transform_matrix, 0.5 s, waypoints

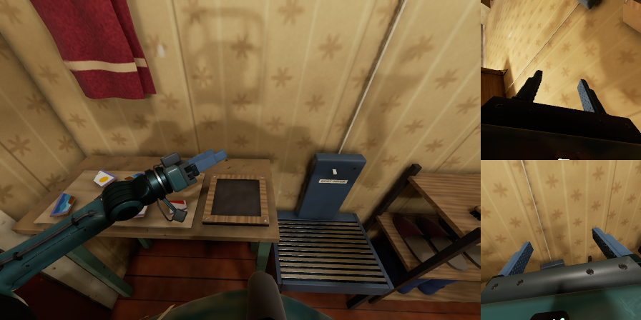R 360 -427 1266, 99 -12 -7, -12 -99 9, 110. L 456 105 1013, 67 -74 7, 65 55 -52, 66. Base. Head 6 40. Camera 114 9 1291, 76 8 -64, 10 -100 0
right matrix: 0.079 -0.118 0.990 0.360 0.076 -0.989 -0.124 -0.427 0.994 0.085 -0.069 1.266; gripper: 0.110
left matrix: -0.344 0.654 0.674 0.456 -0.398 0.548 -0.735 0.105 -0.850 -0.521 0.072 1.013; gripper: 0.066
base: 0.000 0.000 0.000
head: 0.099 0.699

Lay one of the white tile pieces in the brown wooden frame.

right matrix: 0.079 -0.119 0.990 0.360 0.076 -0.989 -0.125 -0.427 0.994 0.085 -0.070 1.265
left matrix: 0.461 0.784 0.416 0.451 0.033 0.453 -0.891 0.155 -0.887 0.424 0.183 0.991
head: 0.097 0.699
